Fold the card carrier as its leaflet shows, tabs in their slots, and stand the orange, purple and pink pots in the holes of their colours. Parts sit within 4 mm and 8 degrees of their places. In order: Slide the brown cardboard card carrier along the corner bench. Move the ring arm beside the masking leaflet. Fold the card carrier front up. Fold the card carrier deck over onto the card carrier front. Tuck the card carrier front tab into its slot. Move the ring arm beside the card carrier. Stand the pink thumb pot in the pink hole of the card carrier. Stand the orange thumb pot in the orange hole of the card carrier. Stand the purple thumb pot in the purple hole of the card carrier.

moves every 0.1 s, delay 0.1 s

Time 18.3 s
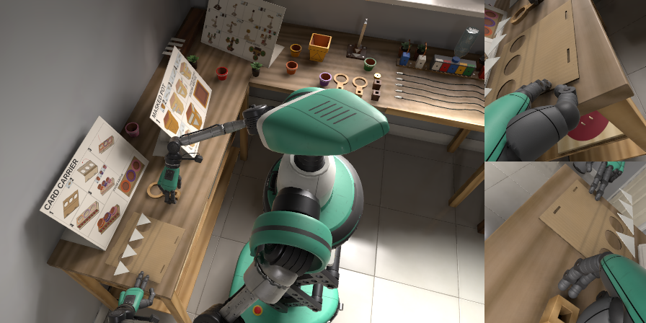C557 R432847437500600500472500404041t515518625i524575625m506574625r490541566l479539559e513774474 L413855329499600499502499400046t552413576i526360601m504346601r490462559l479462555e484771297

Rt500510500i500488500m500488500 Lm498508508
Rt500509500i500495500m500495500 Li501505505m498500500
Rt500498500i500495500m500499500 Li501504503m498494492
Rt500506498i499497499m500497498 Li501500499
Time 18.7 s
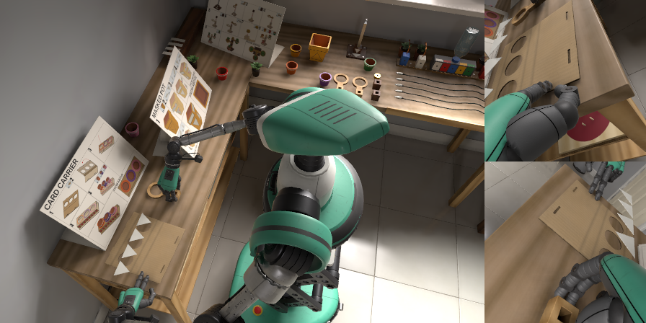C557 R432847437500600500472500404031t515522625i524569626m506569626r490541566l479539559e513774474 L413855329499600498502498400046t552413576i526359600m504345600r490462559l479462555e484772297

Rt501514496i499493498m500493497r500500497l500500498 Li501500499m499495492
R500500500t502521494i499492497m500491496 Li500503503m501495492
Rm500491497r500500497l501500497 Li499507507m502495492
Rt502520495i499490498m500490497r500500497 Li499510510m503496494
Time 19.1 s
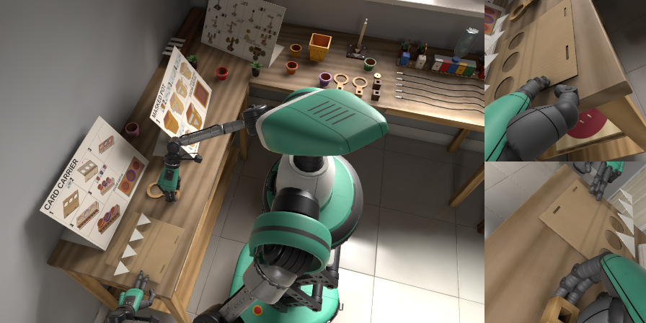C557 R432847437500600500472500404029t515524624i524568625m506568625r490540562l479539556e513774474 L412856328500600497503497400051t552413576i527357597m504338590r490462559l479462555e483771297

Rl501500498 Li498508509m501503505
Rr500500497l500500498 Li498506507m500507510
Li498506507m499508510
Rr500500497l500500498 Li498509509m499505507
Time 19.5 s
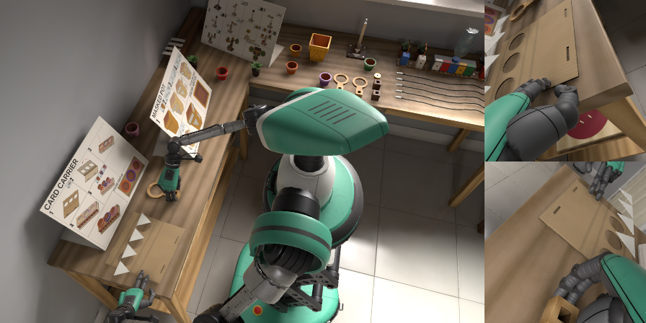C557 R432847437500600500472500404029t515524624i524567626m507568625r491540559l479539554e513774474 L412856328500600497502498400048t552413576i526358599m505343597r490462559l479462555e483771297

R500496500500501500500 Li498510510m499507509
R502491499500503500500r499501498l500501498 Lm498510512
R505490499500507500500 Li498508507m498509510
R508491498500511500500 Li498504503m498507507
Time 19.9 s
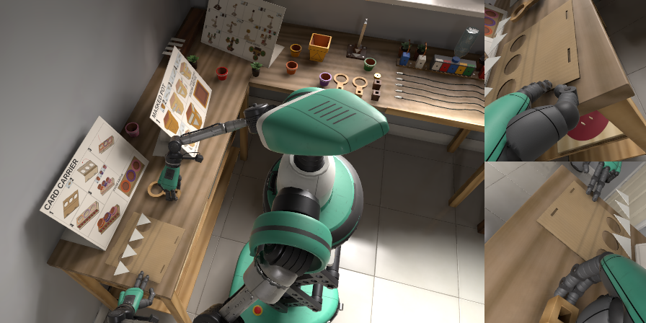C557 R433845436500600500467500405029t515524624i524567626m507568625r490541557l479540552e516774477 L412855329500600498502498400045t552413576i526360602m504346601r490462559l479462555e483771297

R511491497500515500500i498490497r500501499l500501499 Li498501500m498504504
R513489497500518500500 Lm499503502
R514489497500519500500 Lm499505505
R515490498500519500500r500502499 Li499503503m500508508
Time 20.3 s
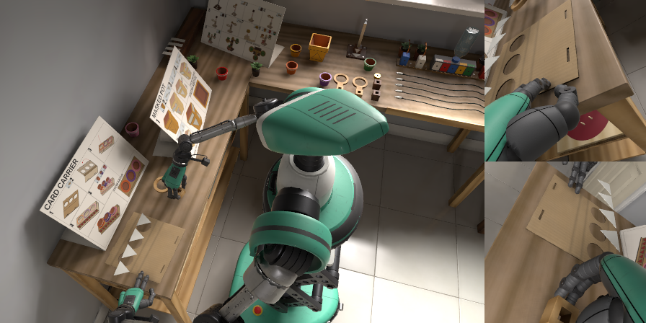C557 R439840436500600500445500416029t515524624i524567625m507567625r490542556l478541551e526775484 L413856329500600498502498400047t552413576i526358599m504344598r490462559l479462555e484772297

R515492502499519501500 Li500504505m500510511
R514495506499519501500 Li500505506m500510511
R514498509500520500500 Li501506506m501508510
R514499511500520500500 L501505498i500506507
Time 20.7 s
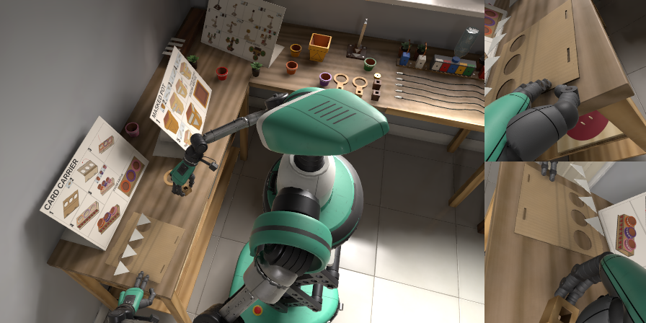C557 R445838438500600500424500435029t515524624i523567625m507567625r490543556l478541551e537774489 L412855329500600498502498400046t552413576i526359601m505345600r490462559l479462555e484771297

R515500511500520500500 L504505504m500508509
R514499511500520500500 L509506511m499510511
R514499511500520500500 L512506516i499504504m499510510
R514500512500520500500e521500503 L514507518i500500499m501507507
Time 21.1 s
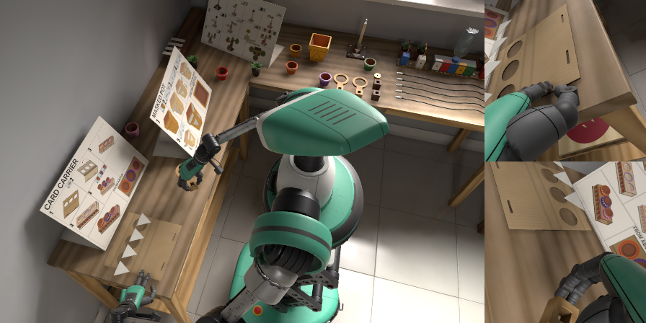C557 R452837444499600500407499463029t515524624i523567625m507567625r490543556l478541551e547774491 L415855333499600499504499400043t552413576i525362604m501349605r490462559l479462555e486772295

R514500513500520500500 L514507519i502495493m505503502e504501495
R514499513500520500500 L514508520i503495493m508500499
R514500513500520500500 L513506522i504495493m510501500
R514501516500519500500 L513504524i501499499m510503502
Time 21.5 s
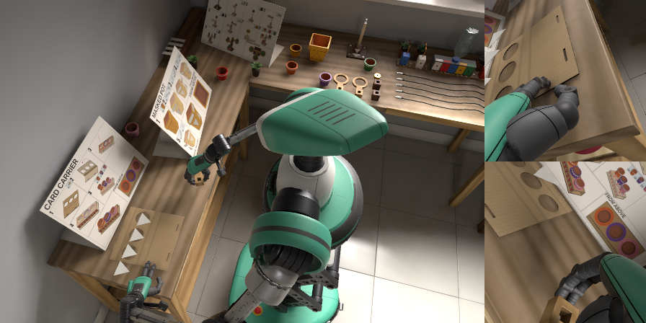C557 R458837449499600500401499488029t515524624i523567625m507567625r490543556l478541551e556775491 L419856341499600498504498400048t552413576i528357596m506344598r490462559l479462555e488773294

R511502523500516499500 L513503524i499502503m506506506
R508504531500513499500 L512503525i498503505m500507509
R505507540500510500500 L512503525i498503505m494505508
R503509547500508500500 L512504525i497505506m489505507
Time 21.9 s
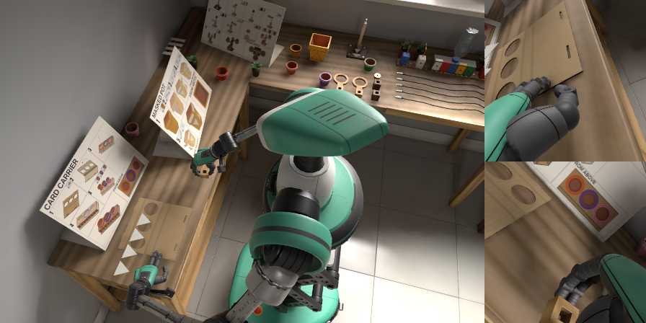C557 R461839461500600500400500508029t515524624i523567625m507567625r490543556l478541551e562772493 L423856351500600497503497400047t552413576i526358599m508345600r490462559l479462555e489775295

R500509548500506500500 L511504523i498507507m487508509
R499508545500505499500 L509504520m488510510
R499509534501504499500 L507505513i505505504m493508508
R500511522 Li509503501m500501500
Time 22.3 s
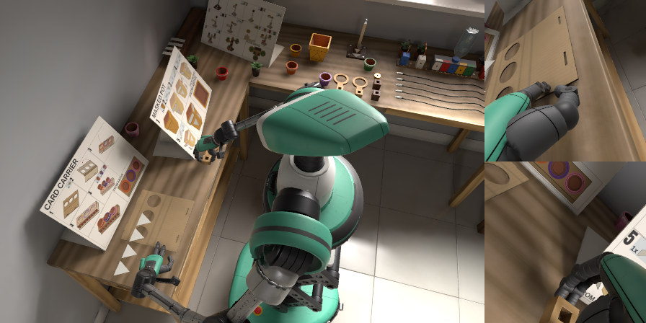C557 R461843480500600500401500516029t515524624i523567625m507567625r490543556l478541551e563767497 L426855359499600498503498400043t552413576i524362603m496348604r490462559l479462555e489776296

R500513510500501500500 Li512500499m508496495
R499513504 Li511498497m515495492
R499509500 Li506499499m515498496
Li498501502m514502500
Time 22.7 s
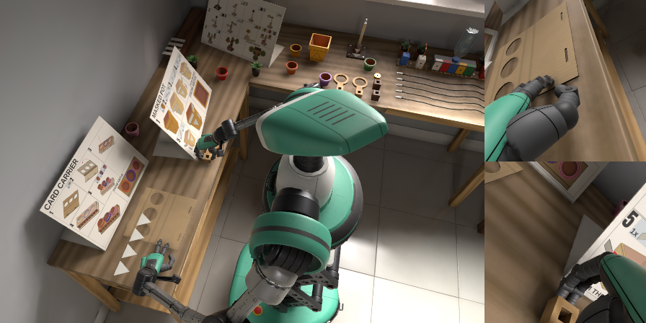C557 R461847482500600500401501517029t515524624i523567625m507567625r490543556l478541551e562769496 L426856359500600497503497400048t552413576i534358597m509343596r490462559l479462555e489776296

Li490504506m506506507
Li486505506m496505508
Rt502516496i500492498m499492497 L501503501i486508509m486505508
Rt501506499i500497499m500497499 L503504507i486510508m485505507
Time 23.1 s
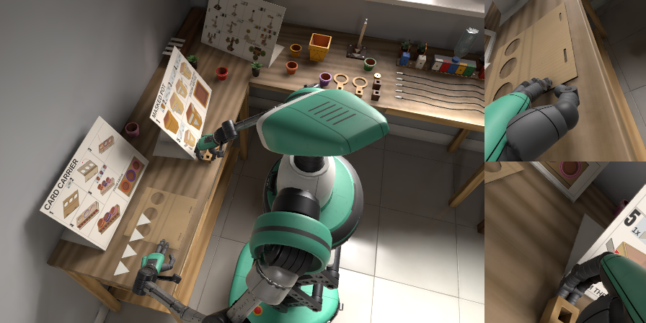C557 R461847482500600500401500517029t515524624i524567625m507567625r490543556l478541551e562769496 L426856360500600497502497400047t552413576i524358600m509345599r490462559l479462555e489776297

Rt500499500i500501500m500501500 L506504514497500500500i490508507m485507508
R500493500i499501500 L509505521i498505504m487508508
R500484500t500499500i499502500m500502500 L510506524i509503503m495508507
R500475499t500498500i500502500m500502500 L512506526496501499500i513500500m506502503
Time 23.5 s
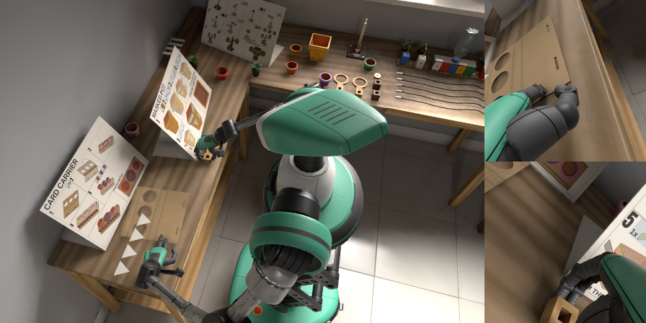C557 R461844482500600500401500517033t515521624i523569625m507569625r490543556l478541551e563767497 L428855368499600499502499400043t552413576i516362602m493348603r490462559l479462555e489777299

R499470496t500495500i500506500m500506500r500499501l500500501 L513506526i513498497m515497497
R494473489499501500500t500490500i500511500m500511500r500498504l500500503 L514506527i514497496m515497496e494502513
R487481482497501501500i500511500m500511500r500499503l500499503 L513504527i514499497m515497494
R477487473496501501500r500498506l501498505 L512503527i507504504m514502499
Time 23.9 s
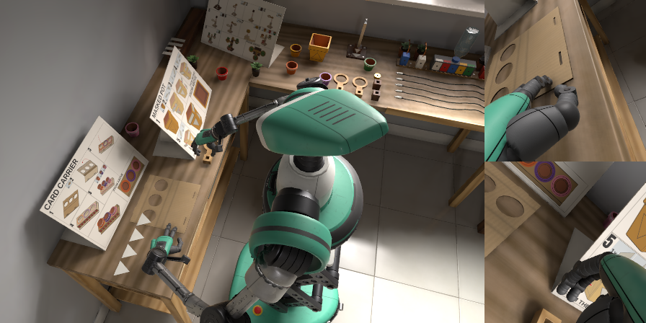C557 R459834477499600498402500517052t515513624i523580625m507580625r490542559l478541554e562765498 L433856379500600497502497400048t552413576i535357597m508343596r490462559l479462555e488779303

R470490465495502501500r500500504 L512502526497502500500i497505506m508506506
R465492461495502501500r500500504l500500503 L510502523i486504506m498507510
R462495461495502501500r500500502l500500502 L509503519i486504506m486505508
R459499464496502501500r500500502l500500502e462522475 L506504511i486505506m485505508
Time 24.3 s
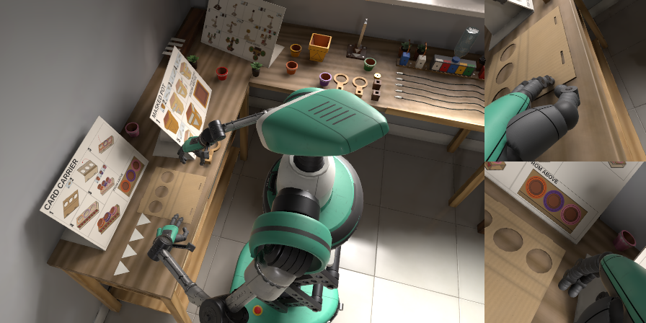C557 R445830461498600491402500520056t515511624i524582625m507582625r490541564l478540558e550777489 L436856388500600497500497400046t552413576i528359600m508345599r490462559l479462555e487781308

R457502467496502502500 L503505504i486505505m485506507
R455505470497501502500r500500502 Li490506505m488508508
R455508471497501501500r500499501 Li496505505m494507507
R454509472497502501500 L499505498i506502502m503502503
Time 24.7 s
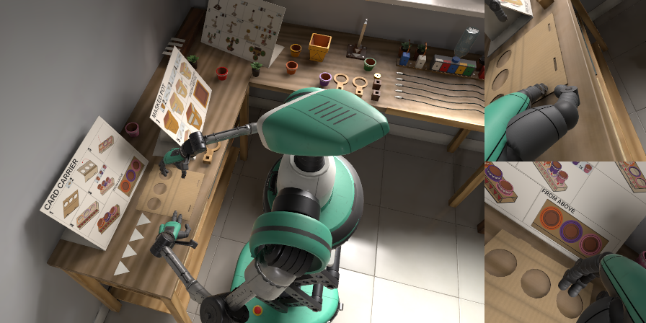C557 R427832447497599486402500522056t515511624i524582625m507582625r490541566l478539559e533783477 L437856390499600498499498400045t552413576i517360601m496346601r490462559l479462555e487781309

R454509473497502501500 Li514498498m511499498
R455508474497501502500 Li514495494m515497495
R459508476498501502500 Li514496494m515495492
R469506482498501501500 Li513496493m513495491
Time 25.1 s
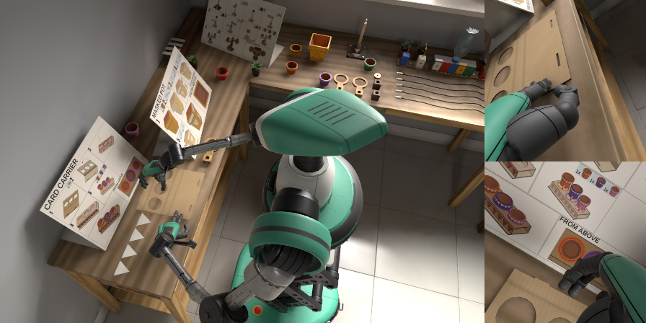C557 R409836435496598481403501524056t515511624i524582625m507582625r490540566l478539559e516783463 L436856390499600497501497400049t552413576i531356597m510342597r490462559l479462555e487781309

R479504488499501501500 Li506496493m505495492
R490502494 Li496495493m494496494
Li487497497m489502504
Li486499499m491507511
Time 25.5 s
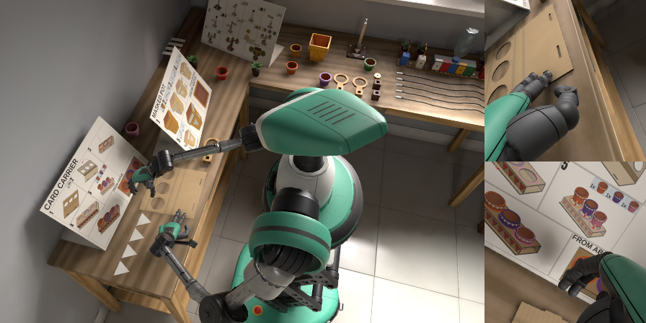C557 R403837431495598480403500524056t515511624i524582625m507582625r490540566l478539559e511781458 L437857389500600495500495400053t552413576i531352591m509338590r490462559l479462555e487781309

Li486502502m496508511
Li492504504m495513516
Li499503503m494514516
Re498497506 Li508500500m494514515
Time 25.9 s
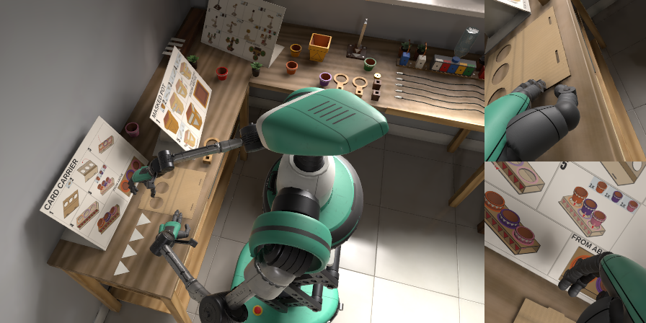C557 R403837432495598480403500525056t515511624i524582625m507582625r490540566l478539559e511781458 L437856390499600496500496400048t552413576i519357597m504343598r490462559l479462555e487781309

R499501500e495491514 Li514497496m495515515
Re493486519 Li514496494m496515515
R499500501e492484519 Li514496493
R500500501499500500500e492483518 Li500499498m499515514
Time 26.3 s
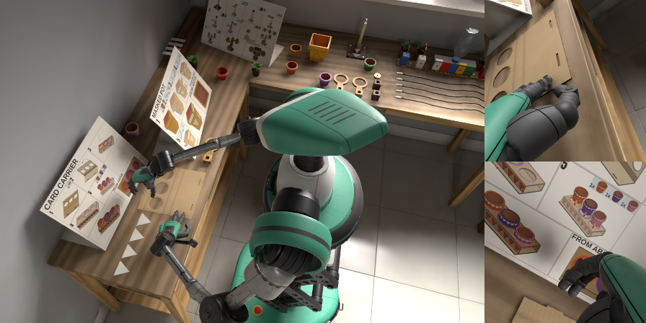C557 R403837432495598481403500525056t515511624i524582625m507582625r490540566l478539559e508776465 L437856391499600497499497400048t552413576i535355595m503346601r490462559l479462555e487781309

Re491482517 Li493502502m500515514
R500501501e490481515 Li490505506m502515514
Re490480513 Li494504505m502514513
Re489479511 Lm503513513
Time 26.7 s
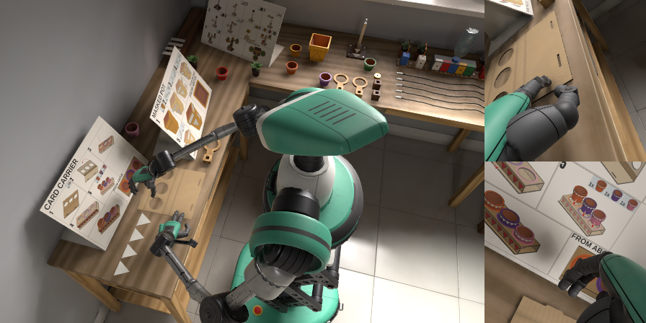C557 R403837432495598480403500525056t515511624i524582625m507582625r490540566l478539559e504768471 L437856391499600498500498400046t552413576i527359599m504347602r490462559l479462555e487781309

Re490481508
R500500501 Lm501512512
Li499501501m500513512
Li499502502m499513512
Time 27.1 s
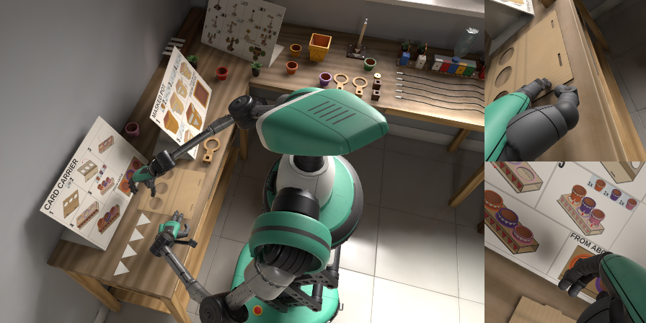C557 R403837432495598480403500525056t515511624i524582625m507582625r490540566l478539559e502763473 L437856391499600498500498400045t552413576i526359600m505346602r490462559l479462555e487781309

Li499503504m498513512
Li499505506m497514513
hold
Rt500497501i499505501m499493498 Li500504504m498512512
Rt499489501i496513501m498474485 Li502498498m498511511
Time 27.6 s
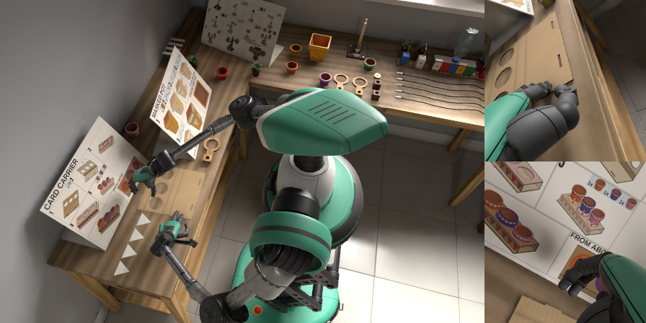C557 R403837432495598480403500525057t515511624i524583626m507582625r490540566l478539559e502763473 L437855391499600498500498400044t552413576i525361602m504347603r490462559l479462555e487781309

Rt500482500i494518499m499465466 Li503495493m499510510
Rt500482498i494516497m500474460 Lm500509509
Rt500488498i495510498m501488467 Li503495493
Li501495493
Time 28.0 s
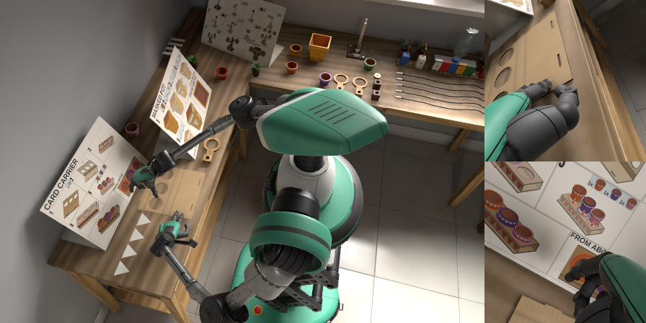C557 R403837432495598480403500525068t515491624i517603624m505546586r490540566l478539559e502763473 L437856390499600498500498400046t552413576i527358599m504346601r490462559l479462555e487781309

Li500495493m500511511
Rm500500498 Li499498498m500513512
R499502500t500503501i500497501 L500503496i499500500m500514513
R498508500500499500500t500509501i500492501 L500497496i499502502m500515514
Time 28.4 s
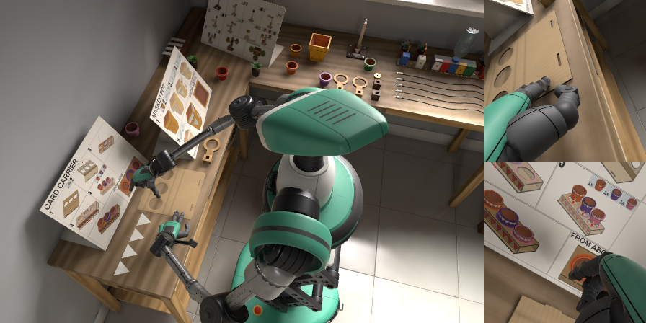C557 R403837432495598480403500525071t515488623i515604624m506544575r490540566l478539559e502763473 L437856390499600498500498400048t552413576i527355596m504346601r490462559l479462555e487781309

R497514499500498500500t500514501i500488501 L501493497497498499500i499504504m500513512
R497515499500497500500t500513499i500490500 L501494499497496499500m500509509
R497512499t500510494i500495498 L502497500498494499500m500501502
Rt500510488i500493490 L502499502498492500500m500497498
